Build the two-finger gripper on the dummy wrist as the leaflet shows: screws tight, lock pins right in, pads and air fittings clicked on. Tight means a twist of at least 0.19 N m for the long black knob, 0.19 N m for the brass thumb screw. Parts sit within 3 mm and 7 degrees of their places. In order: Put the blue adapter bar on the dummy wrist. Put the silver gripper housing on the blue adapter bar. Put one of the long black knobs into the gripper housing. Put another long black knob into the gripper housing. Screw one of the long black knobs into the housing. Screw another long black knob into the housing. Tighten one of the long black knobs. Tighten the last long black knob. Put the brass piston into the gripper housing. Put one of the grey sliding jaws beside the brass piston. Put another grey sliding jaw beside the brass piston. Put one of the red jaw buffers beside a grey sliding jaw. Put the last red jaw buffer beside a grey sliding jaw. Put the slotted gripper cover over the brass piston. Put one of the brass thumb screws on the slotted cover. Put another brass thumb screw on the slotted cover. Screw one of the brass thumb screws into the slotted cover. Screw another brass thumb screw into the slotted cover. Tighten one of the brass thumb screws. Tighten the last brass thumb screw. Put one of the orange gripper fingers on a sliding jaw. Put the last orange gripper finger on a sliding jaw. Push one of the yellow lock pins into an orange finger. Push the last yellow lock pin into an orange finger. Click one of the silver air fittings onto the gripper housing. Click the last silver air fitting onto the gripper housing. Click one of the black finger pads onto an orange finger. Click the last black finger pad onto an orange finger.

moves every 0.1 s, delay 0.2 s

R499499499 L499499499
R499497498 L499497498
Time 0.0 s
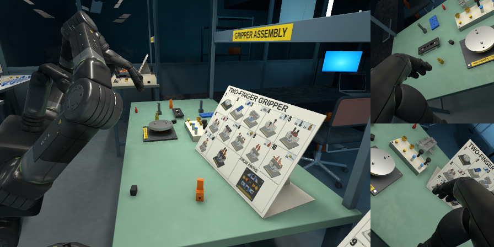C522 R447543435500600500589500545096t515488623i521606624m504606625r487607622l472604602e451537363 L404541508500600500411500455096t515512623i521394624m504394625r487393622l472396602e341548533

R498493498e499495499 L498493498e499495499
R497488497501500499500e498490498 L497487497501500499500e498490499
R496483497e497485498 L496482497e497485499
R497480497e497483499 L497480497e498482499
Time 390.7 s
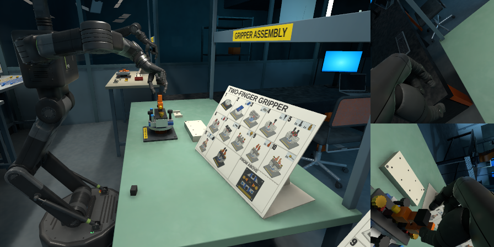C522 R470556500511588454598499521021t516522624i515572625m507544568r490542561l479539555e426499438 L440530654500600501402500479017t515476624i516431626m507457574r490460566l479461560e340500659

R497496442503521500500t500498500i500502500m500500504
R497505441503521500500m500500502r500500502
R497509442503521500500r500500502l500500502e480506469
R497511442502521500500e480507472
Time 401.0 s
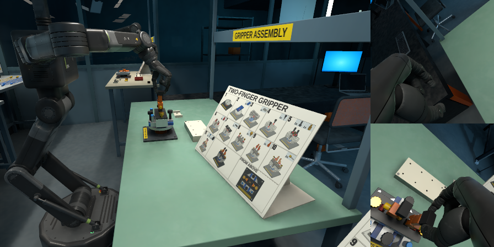C522 R473557491487599496597514521011t515529624i515564625m507546563r490542556l478542551e415503419 L440530654500600501402500479017t515476624i516431626m507457574r490460566l479461560e340500659

R497501501497500497500
R497502501494500494500
R497503502491500491500
R496503502490500489500
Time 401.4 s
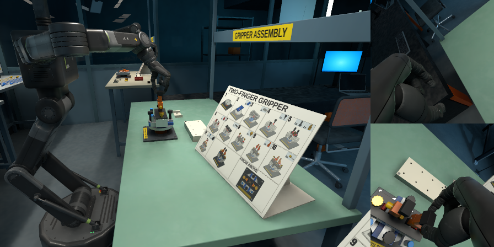C522 R472557492488599495597513521011t514529624i515564625m507546563r490543556l478542551e415503419 L440530654500600501402501479017t515476624i516431626m507457574r490460566l479461560e340500659

R497504501490500490500
R498503500493500494500
hold
hold
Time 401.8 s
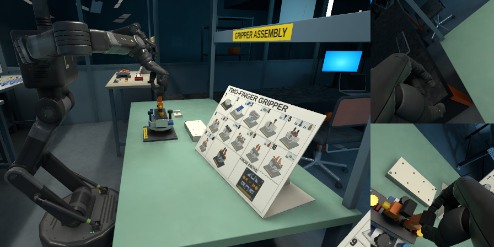C522 R472558492501599483598502520011t514529624i515564625m507546563r490543556l478542550e417502422 L440530654500600501402501479017t515476624i516431626m507457574r490460566l479461560e340500659

hold
hold
hold
hold
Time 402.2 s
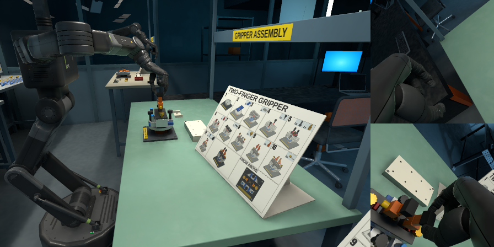C522 R472559492503598480598501520011t514529624i515564625m507546563r490543556l478542550e418502423 L440530654500600501402500479017t515476624i516431626m507457574r490460566l479461560e340500659

R499499498
hold
hold
hold
R498502500497501497500t502514496
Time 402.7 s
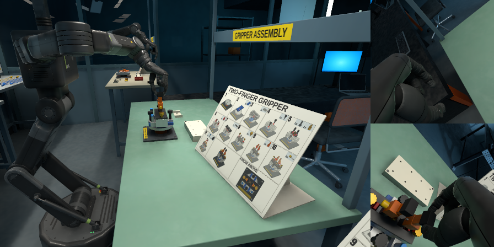C522 R472559492503598480598501520011t514529624i515564625m507546563r490543556l478542550e418502422 L440530654500600501402501479017t515476624i516431626m507457574r490460566l479461560e340500659

R498505500494501494500
R498506501
R499505499
R499504499499500500500
R498504498
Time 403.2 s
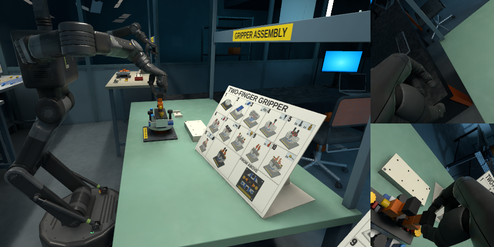C522 R472560492508596475598497519011t515529624i515564625m507546563r490543556l478542550e419503424 L440530654500600501402501479017t515476624i516431626m507457574r490460566l479461560e340500659

hold
hold
R500501498
R500498498
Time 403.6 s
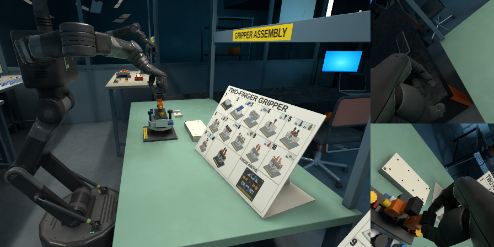C522 R472561492508596474598497519010t515529624i515564625m507546563r490543556l478542550e419503425 L439530654500600501402501479017t515476624i516431626m507457574r490460566l479461560e340500659

R500497498
R499496498
R499496498
hold
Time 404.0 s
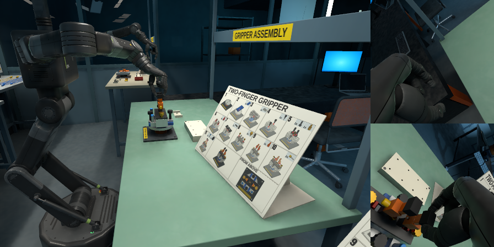C522 R472560492508596474598497519010t515529624i515564625m507546563r490543556l478542550e419503425 L440530654500600501402500479017t515476624i516431626m507457574r490460566l479461560e340500659

hold
hold
R499500500
R499502500t501511497i501490497
Rt500504499i500497499
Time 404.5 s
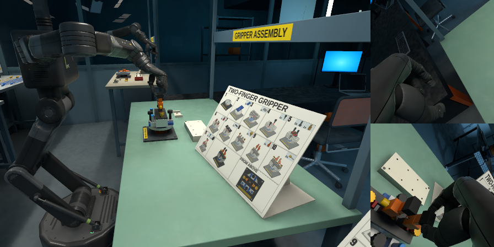C522 R472560492508596474598497519011t515529624i515564625m507546563r490543556l478542550e419503424 L440530654500600501402501479017t515476624i516431626m507457574r490460566l479461560e340500659

R499501499500501500500t500499500i500501500
Rt500498500i500501500
Rt500498500i500501500
Rt500498500i500502500
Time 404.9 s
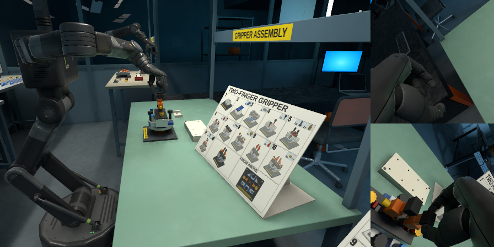C522 R472561492508596474598497519012t515529624i515565625m507546563r490543556l478542550e419503425 L440530654500600501402501479017t515476624i516431626m507457574r490460566l479461560e340500659

R499498498t500495500i500506500m500500502r500499501l500499501
R497488497501500500500m500498506r500500503l501497503
R494475495503500500500t500496500m500498507r500499504l500499504
R486462489506499501500m500499508r500499503l500499503e483485481
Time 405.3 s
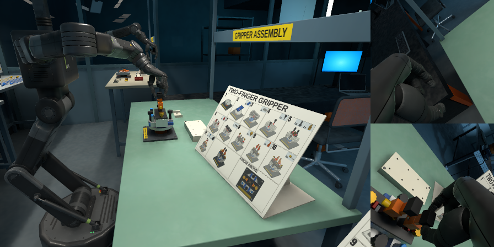C522 R472561492508596474598497518016t515526624i515568625m507546563r490543556l478541551e419503425 L440530654500600501402500479017t515476624i516431626m507457574r490460566l479461560e340500659

R478456481509499502500t500497500i500502500m500500506r500497504l500500505
R470456474510499503500t500492501i500507500m500500502r500498504
R464459470511499504500t500487501i500512500m500500502r500498504l501500504
R462464469511499504500t501483500i500516500r500500502
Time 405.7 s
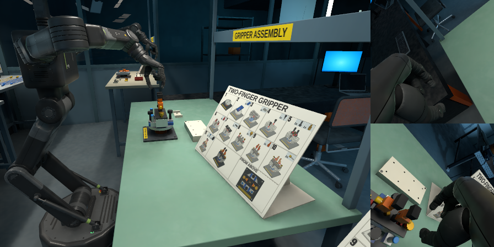C522 R467548489507598481598497519021t514522624i515573625m507544572r490541561l478539555e413499418 L440530654500600501402500479017t515476624i516431626m507457574r490460566l479461560e340500659

R462470470511499504500t501482500i500518500r500500502
R467480474508499503500t500483500i500518500
R474490480505499502500t500484498i500515498
R485497488t500490498
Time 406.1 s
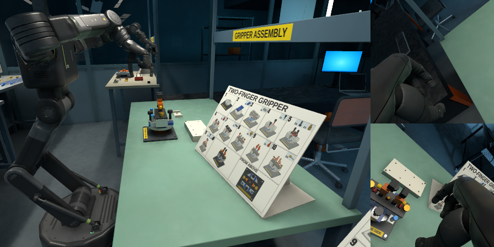C522 R453534478502600495598499520048t515504625i515590626m507543574r490540565l479539559e397500403 L440530654500600501402501479017t515476624i516431626m507457574r490460566l479461560e340500659

R494499495501500501500
hold
hold
hold
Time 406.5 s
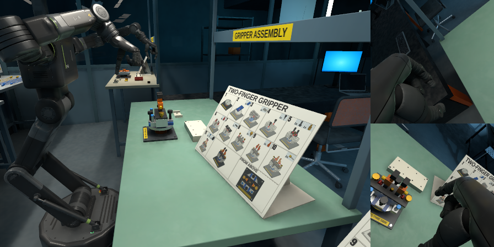C522 R446532472501600500598499521071t515489623i515605624m507544574r490540566l479539559e389503397 L439530654501600501402501479017t515476624i516431626m507457574r490460566l479461560e340500659

hold
hold
hold
hold
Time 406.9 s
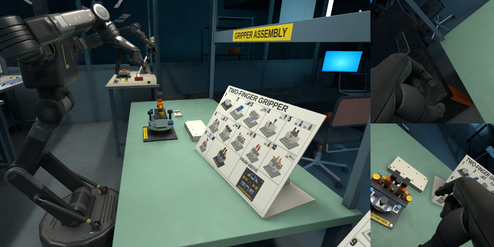C522 R446532472500600500598500521071t515488623i515605624m507544574r490540566l479539559e389503397 L440530654500600501402501479017t515476624i516431626m507457574r490460566l479461560e340500659

hold
hold
hold
hold
